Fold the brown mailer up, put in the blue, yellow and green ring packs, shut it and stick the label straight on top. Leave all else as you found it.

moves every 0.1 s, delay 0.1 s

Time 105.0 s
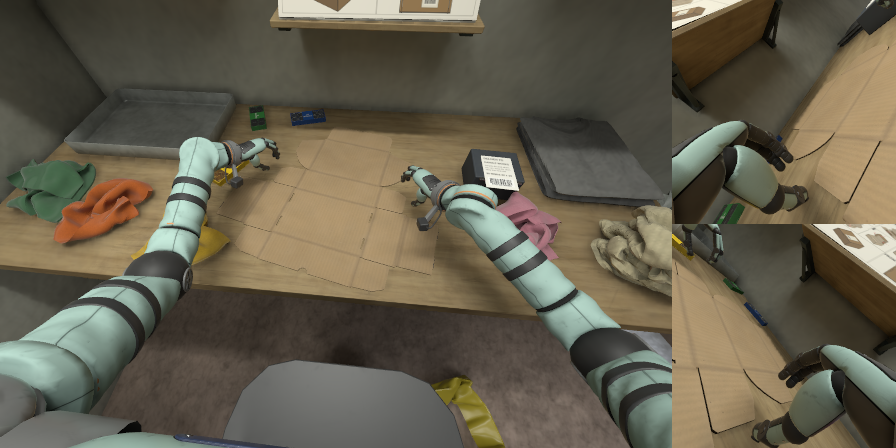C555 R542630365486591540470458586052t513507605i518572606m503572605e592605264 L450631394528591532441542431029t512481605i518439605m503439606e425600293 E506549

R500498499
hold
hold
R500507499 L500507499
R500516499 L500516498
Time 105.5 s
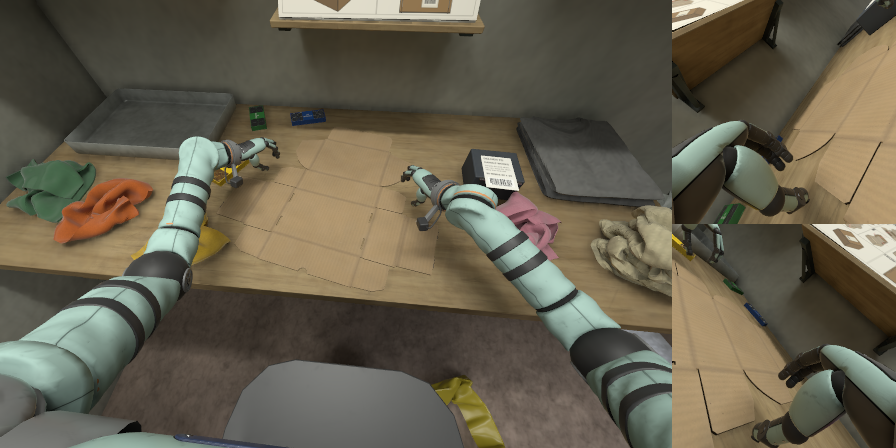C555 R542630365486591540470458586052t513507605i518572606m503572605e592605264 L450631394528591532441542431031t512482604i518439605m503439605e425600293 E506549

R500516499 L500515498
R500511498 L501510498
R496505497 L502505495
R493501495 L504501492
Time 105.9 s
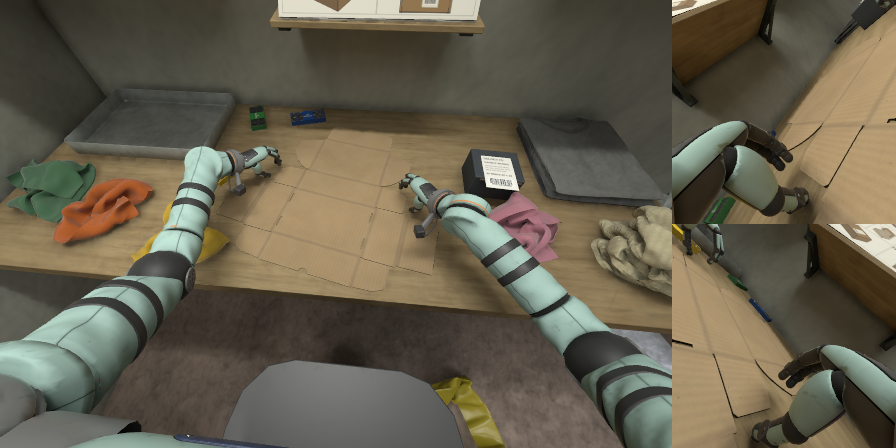C555 R542637365486591540470458586052t513507605i518572606m503572605e591606263 L450638394528591532441542431031t512482604i518439605m503439605e426601293 E506549

R493499494 L504499490
R495498494 L503498490
R502498496 L506498489
R510499498500499500500 L511498487500499500500
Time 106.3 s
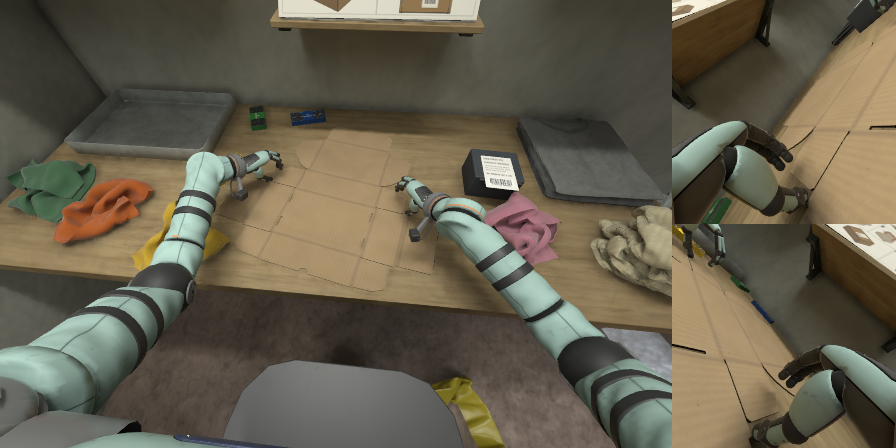C555 R539637363486591540470458586052t513507605i518572606m503572605e589608262 L452638390527591532441542431030t512482604i518439605m503439605e426604290 E506549

R515499498500498500500 L515499484500498500500
R517498498500498500500 L517499482t501502501
R517498499500498500500 L517499481500498500500
R517499500500498500500 L516500481500498500500t503503501
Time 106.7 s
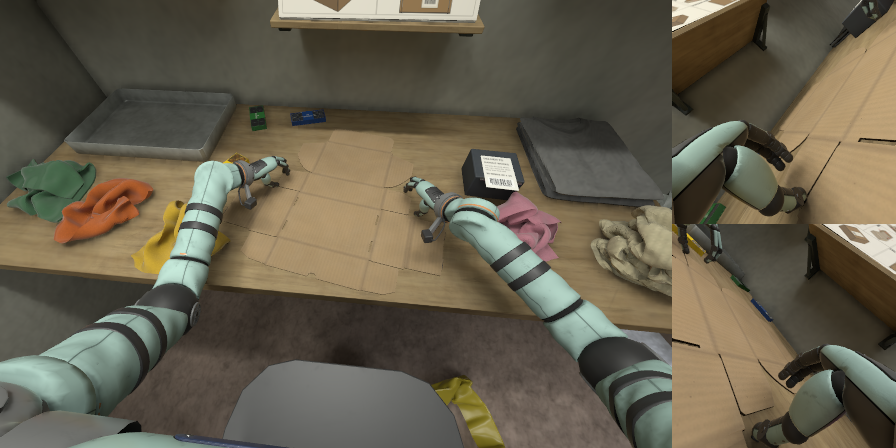C555 R546637363485591539468458585052t513507605i518572606m503572605e594605261 L458638384526591533443542430029t511481604i518439605m503439605e427610283 E506549

R515499500500497500500 L514500481500498499500e498510483
R514498501500497500500 L512500482500498499500t503504501e496509484
R511499502500498500500 L508500484500498500500t502505501e498508486
R508498502500498500500 L506500486500498500500t502505500e497506488
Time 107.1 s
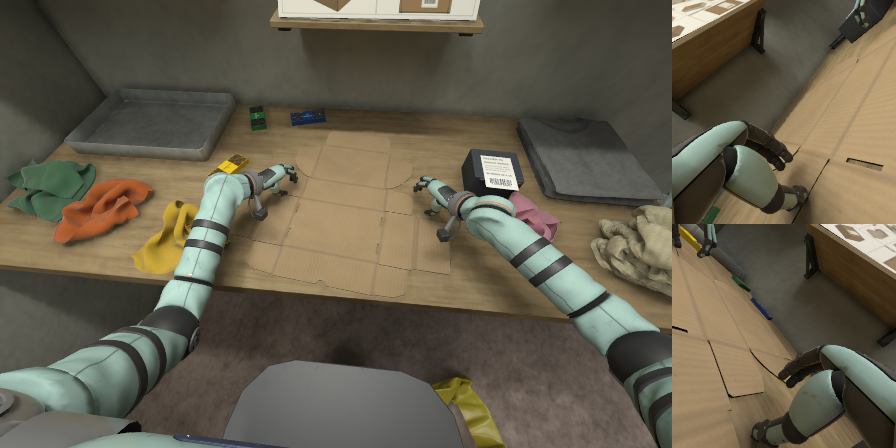C555 R552637363484591539465458583052t513507605i518572606m503572605e601600262 L463637376525591534446542428028t513480605i518439605m503439605e427615275 E506549

R505498503 L504500488t502506500e495503491
R503499503500499500500 L502500491500499500500e495502494
R501498502 L500500494t502506500
Lt501506501
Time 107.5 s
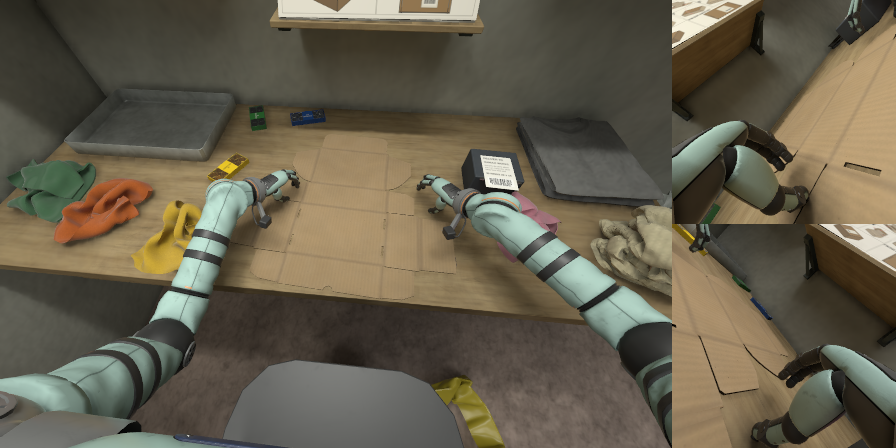C555 R554637365483591538463458583052t513507605i518572606m503572605e603597264 L465637372524591535447542426030t513481604i518439605m503439605e426617270 E506549

hold
hold
Lt500506501
hold
R498499498
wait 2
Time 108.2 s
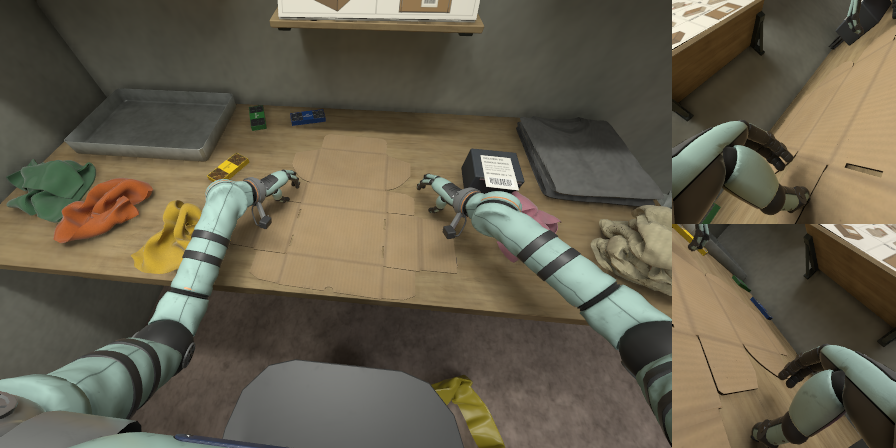C555 R554637365483591538463458583052t513507605i518572606m503572605e603597264 L465637372524591535447542426031t514482605i518439605m503439605e425617270 E506549

Lt499506500
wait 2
L498496500
L495491501t499506501
Rt500499499 L485492505500502500500
L476496508500503499500t500497500
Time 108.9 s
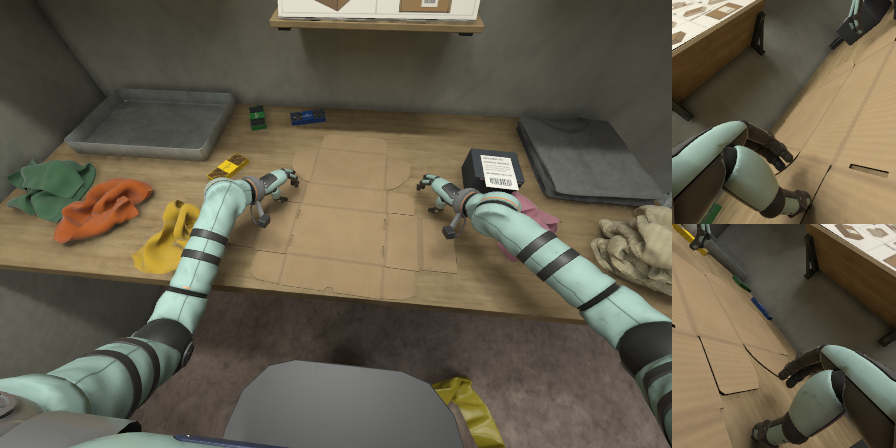C555 R554637365483591538463458583052t513507605i518572606m503572605e603597264 L464636372524591534447542426035t512487605i518439605m503439605e425617270 E506549

L474500508500503499500t500495500
L478503506500503500500
Rt500500501 L488505502
L497507498
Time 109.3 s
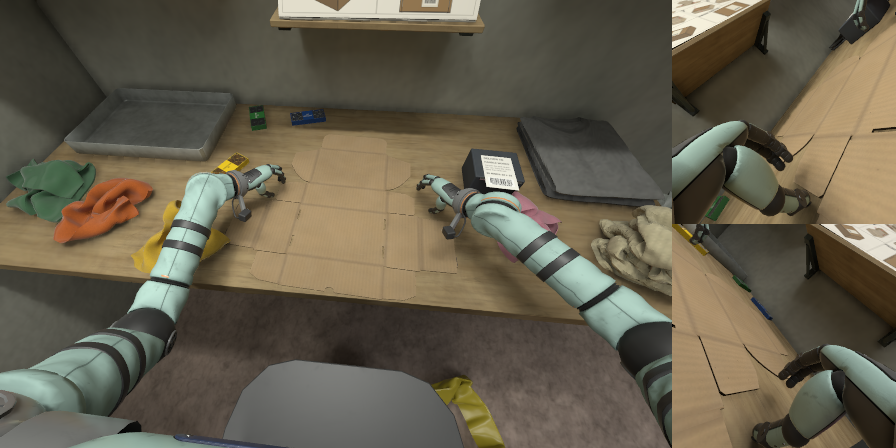C555 R554637365483591538463458583053t513506604i518572606m503572605e603597264 L454636375526591533444542429033t512484605i518439605m503439605e418613274 E506549

L503504495
L506502493
L510502494500499500500t502502500
L513501495500498500500
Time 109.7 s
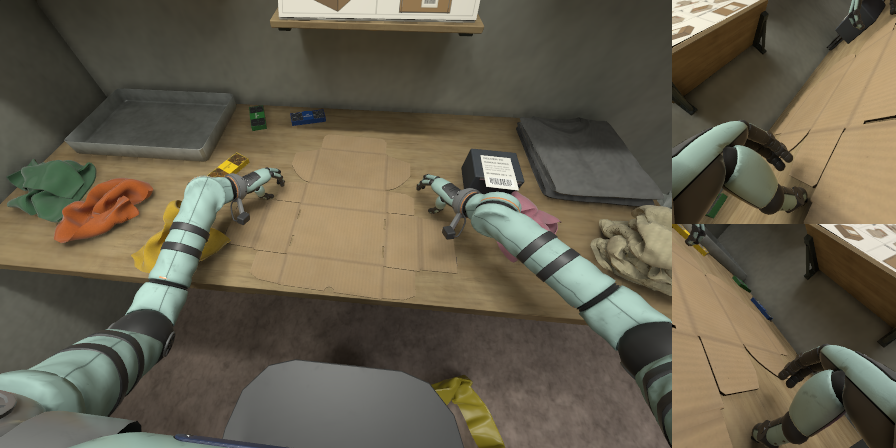C555 R554637365483591538463458583053t513507605i518572606m503572605e603597264 L454638374526591533444542429029t511481604i518439605m503439605e418614273 E506549

L516501496500498500500
R500500499 L517501496500498500500t503504500
Rt500500499 L517500496500498500500
L516500496500498500500t504505501
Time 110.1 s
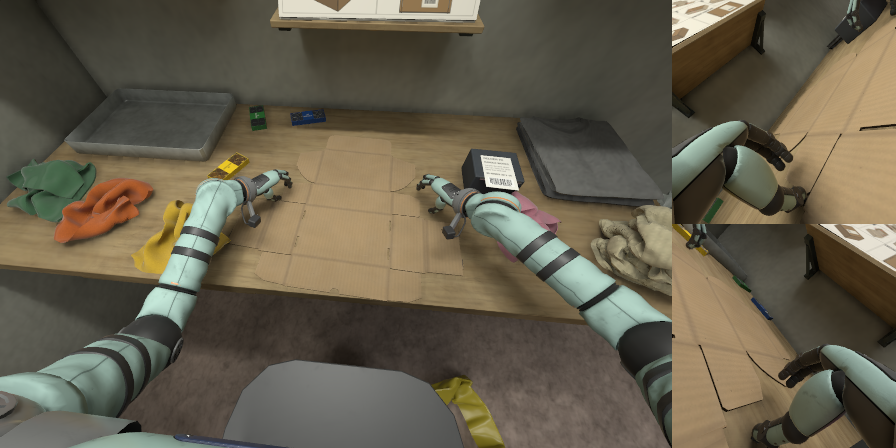C555 R554637365483591538463458583053t513507605i518572606m503572605e603597264 L460638373525591534445542427029t511480604i518439605m503439605e421616271 E506549

R500500500 L510500497
hold
Lt504505501
L501501499
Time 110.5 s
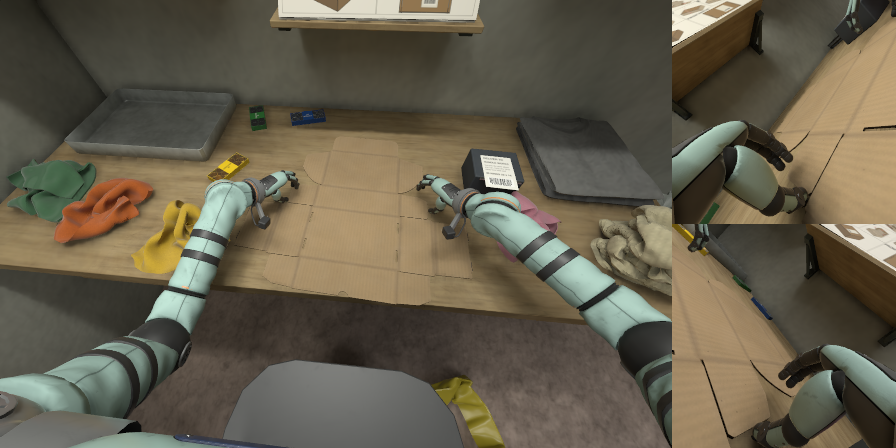C555 R554637365483591538463458583053t513507604i518572606m503572605e603597264 L464638372524591534447542427030t512481604i518439605m503439605e424617271 E506549

B499500500
Rt500500501 B491500500
B477500500
Lt504508501 B463500500
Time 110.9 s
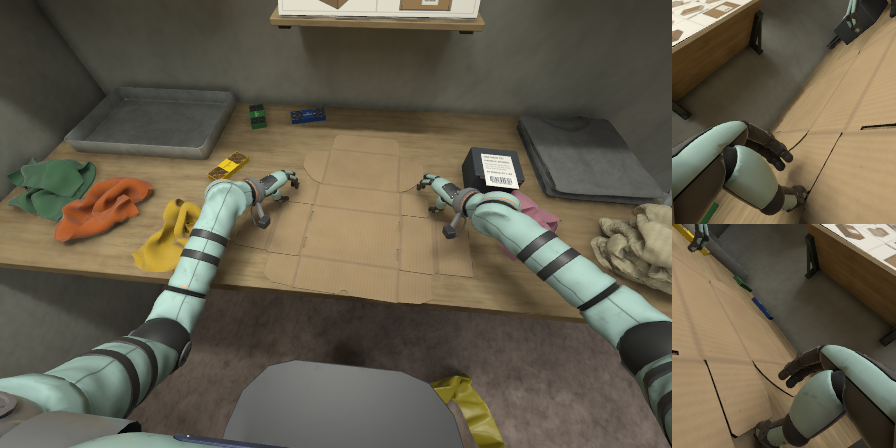C555 R554637364483591538463459583049t511511604i518572606m503572605e603596263 L464638371524591534447542426027t512478604i518439605m503439605e424616270 E506549

Rt502493501 Lt504511502 B452500500
Rt503492501 Lt503512502 B447500500
Rt502492500 Lt502511502 B449500500
B456500500
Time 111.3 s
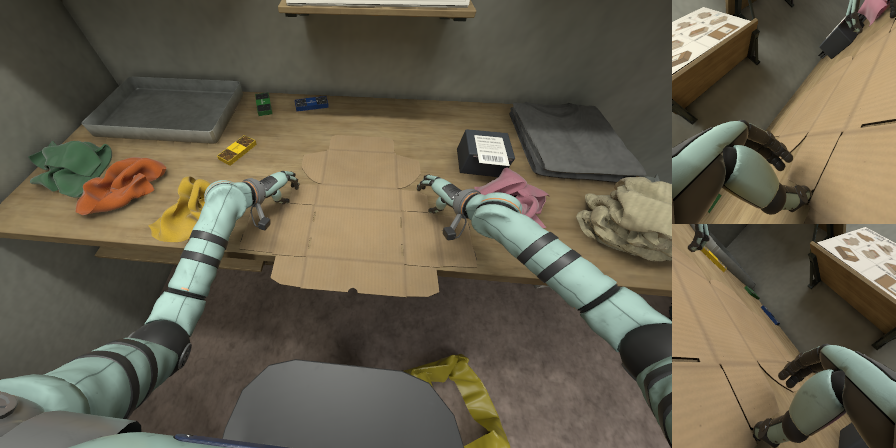C555 R554636365483591539463458583052t513507605i518572606m503572605e604597267 L464638372524591535447542427032t515483605i518439605m503439605e424617274 E506549

Rt501498499 Lt500506500 B468500500
Rt500499499 Lt499506500 B484500500
Lt499505500
Rt500501500 Lt498504500
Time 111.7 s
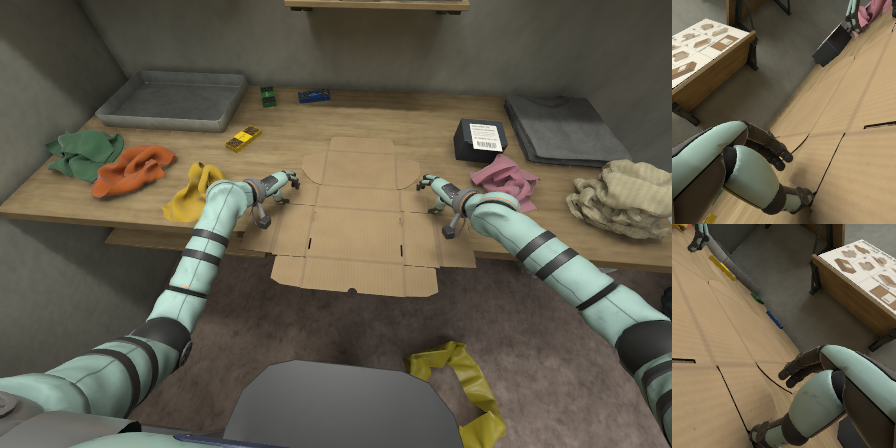C555 R554637366483591539463458583055t513505604i518572606m503572605e603597266 L465638373525591534447542427035t516486605i518439605m503439605e424617272 E506549

hold
Lt496501500
Rt499502501 Lt495500500
Rt499502500 Lt494500500
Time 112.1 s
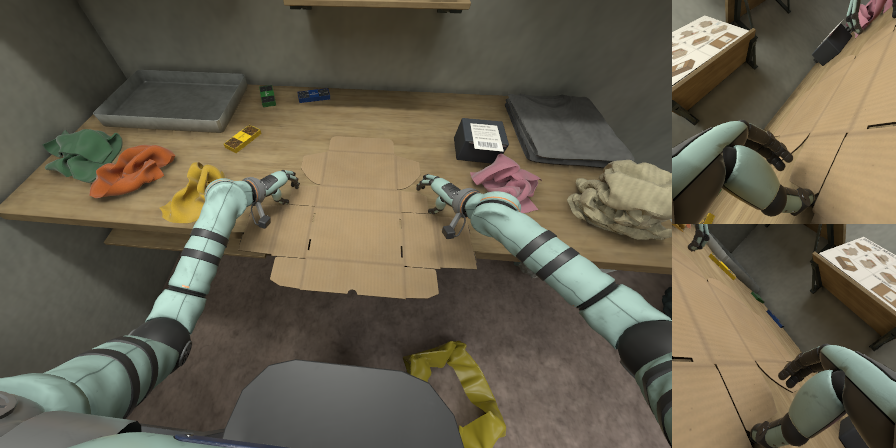C555 R554637366483591538463458583054t514506604i518572606m503572605e603596265 L464638372524591534447541426035t516486605i518439605m503439605e424617272 E506549

Lt494499500
Rt499502500 Lt494499500
Rt499501500
R499498500 L499499500500500500500t495502500i500499500m500498500
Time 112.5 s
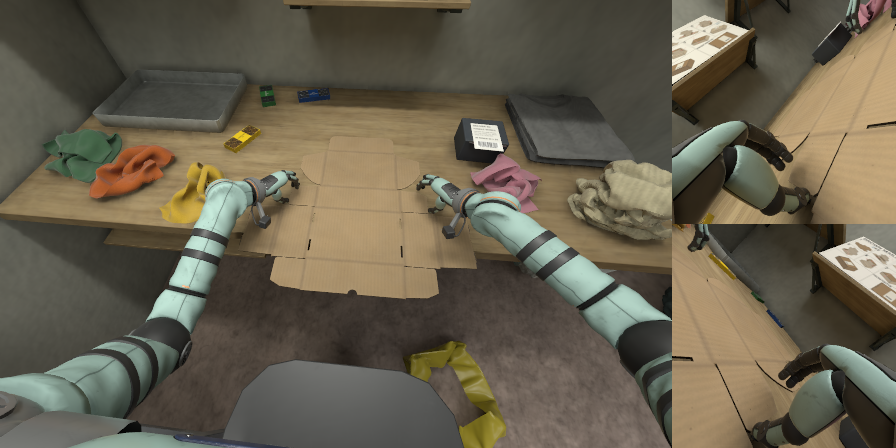C555 R554637365483591538463458583052t513507604i518572606m503572605e603596265 L464638372524591534447541426031t513483605i518439605m503439605e424617271 E506549

R500491500 L499492501t496510500i500493500m500493500
R500482499 L500484502500501500500t497517499i500487500m500488500
R494481487502498501500 L509482497498503503500t501518499i500483500m500484500
R485486470503496502500t500499500 L521486490495506506500t503517500i500482500m500482500
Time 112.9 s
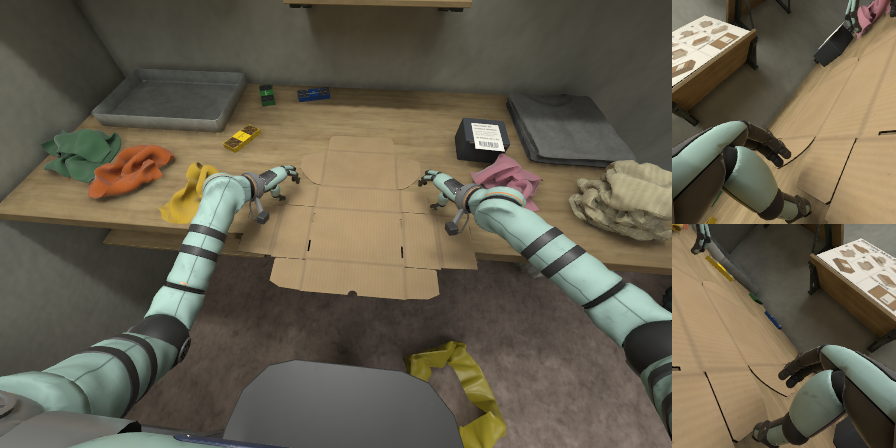C555 R554632364483591539463458583052t512507604i518572606m503572605e604595264 L465634372524592532445540426050t509493604i518430606m503431605e424616271 E506549

R480491458504495502500 L532490483492509508500
R477495453504494503500 L539494480491511509500
R475497452504493503500 L542496479490511510500t501501500e520493516
R474497452504493503500 L543496478489512511500t501500500e520490519
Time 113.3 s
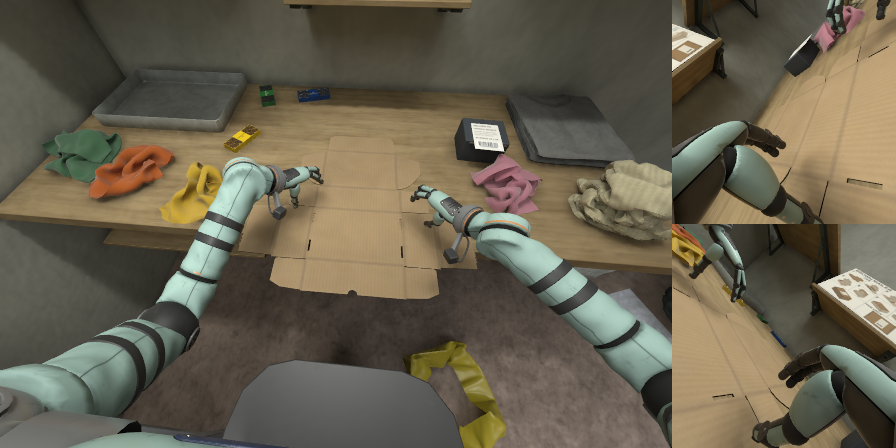C555 R545629347477588542458452577053t512507604i518572606m503572605e607601252 L479631365515597518431524431079t512507604i518415605m503415606e427614277 E506549

R474497451504493503500 L541497479490511511500e512486523
R475497451504494503500 L536499481491510509500e512486522
R474496451504494503500 L526503485493508506500e510489516
R474496451504493503500 L515508491496505503500e502492510
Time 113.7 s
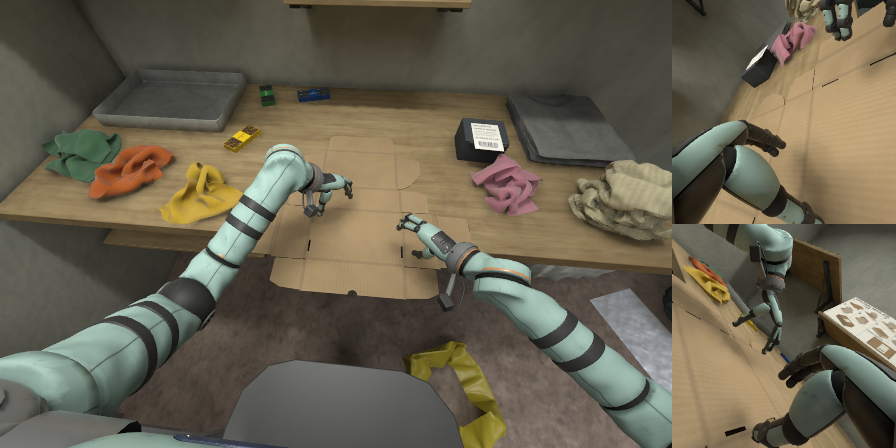C555 R534628325469584545454445570053t512507604i518572606m503572605e606606235 L496631356502600503419503441079t513506604i518415605m503415605e434609285 E506549

R474496450504493503500 L505512496498502501500e498496505
R474497451504493503500 L501513498e499500500
R478510461505495504500 L499512499
R483529475506498505500 L499510499500500500500
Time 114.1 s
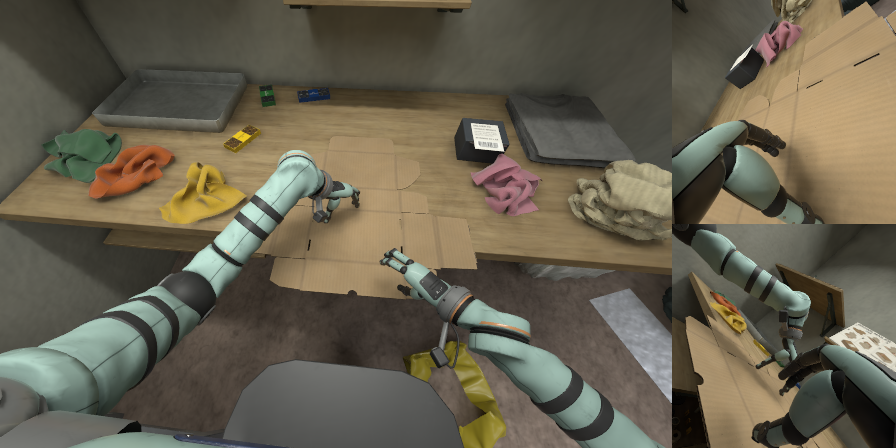C555 R523627305462579548450439561053t512507604i518572606m503572605e603609219 L499637354499600500417500444079t513506604i518415605m503415605e434607288 E506549

R490534487505499504500 L499508499
R496527497 L499507500
R499517507501500502500 L499506500
R502509515501500502500
